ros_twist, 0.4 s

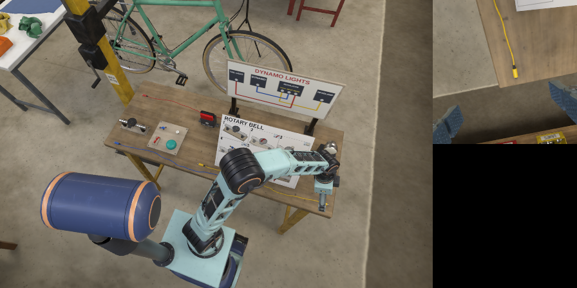R 348 -406 1035, 1 -29 -96, 100 5 -1, 120. Base. Camera -75 -128 2066, 43 19 -88, 33 -94 -4

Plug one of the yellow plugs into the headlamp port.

twist: {linear: {x: 0.071, y: -0.078, z: -0.198}, angular: {x: -0.01, y: 0.01, z: -0.16}}
gripper: {position: 0.052}
cmd_vel: {linear: {x: 0.000, y: 0.000}, angular: {z: 0.000}}
